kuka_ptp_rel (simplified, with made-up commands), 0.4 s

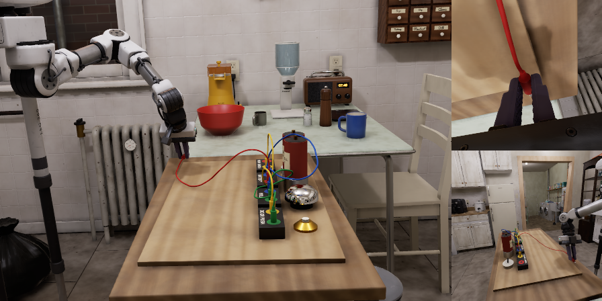R joints -75 104 113 125 -71 -84 35, 606 221 58, 0 45 -89, -100 -5 -3, 13. Torso joints 627. Camera 1022 -1301 496, -17 95 -26, 99 16 -4

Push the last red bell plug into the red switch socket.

PTP_REL {A1 -9.35, A2 -3.63, A3 -12.92, A4 -3.92, A5 -9.54, A6 9.95, A7 5.17}
GRIP(0.0)
